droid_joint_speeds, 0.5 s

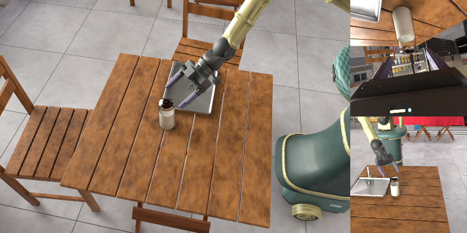R joints 12 62 32 95 151 17 164, 717 193 150, 62 52 -59, -64 77 0, 88. Torso joints 676. Camera 585 839 944, 12 -57 -81, -98 -20 0

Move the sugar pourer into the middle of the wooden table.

[-0.12, 0.20, 0.00, -0.32, -0.01, -0.10, -0.01, 0.20, 0.000]
